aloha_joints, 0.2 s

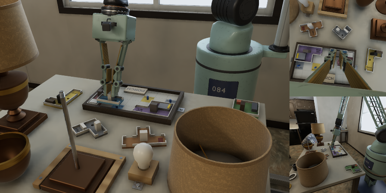R joints 42 26 136 72 13 -112, 516 -345 77, 32 0 -95, 0 -100 0, 13. Torso joints 18. Camera 1207 38 492, -81 -31 -50, -34 94 -3
[0.736, 0.452, 2.376, 1.254, 0.221, -1.952, 0.07, 0.018]

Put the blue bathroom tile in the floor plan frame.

[0.735, 0.454, 2.376, 1.255, 0.221, -1.952, 0.00, 0.018]
